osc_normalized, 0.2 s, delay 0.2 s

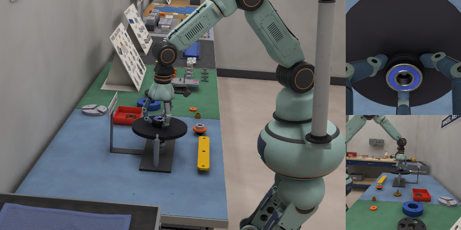R 475 189 989, 1 1 -100, 49 87 1, 51, tips 0 -32 146, 29 17 146, -29 17 146. Base. Camera 353 1841 1648, 4 -93 -36, -100 -7 6

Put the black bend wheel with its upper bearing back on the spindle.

[-0.002, -0.002, -0.009, 0.000, 0.000, 0.000, 0.50, 0.000, 0.000, 0.000, 0.000, 0.000, 0.000, 0.000, 0.000, 0.000, 0.000, 0.000, 0.000]
